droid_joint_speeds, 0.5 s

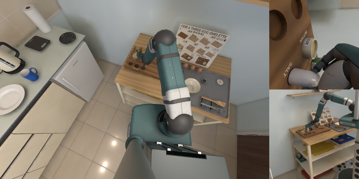R joints -16 63 96 -34 -59, 700 160 930, 61 -36 -71, 51 86 0, 17, tips 15 24 124, 16 66 125, 7 45 63. Torso joints 800. Base. Camera -2 179 1727, 39 4 -92, 10 -100 0

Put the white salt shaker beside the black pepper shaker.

[0.00, 0.06, -0.03, -0.03, 0.00, 0.98, 0.000, 0.000, 0.000, 0.000, 0.000, 0.000, 0.000, 0.000, 0.000, 0.000, 0.000, 0.000, 0.000]
